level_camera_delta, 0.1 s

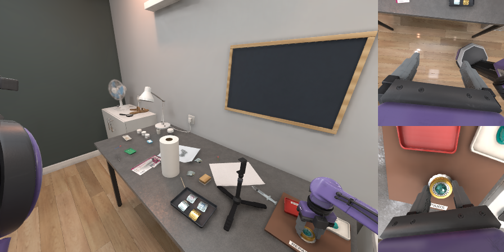R 455 589 383, 0 100 0, 96 0 -29, 49. L -393 190 298, 28 92 27, 63 3 -77, 94. Base. Camera 626, 0 37 93, 100 0 0

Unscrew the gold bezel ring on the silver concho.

R501502500500454500490 L501500501500500500500 B500500500
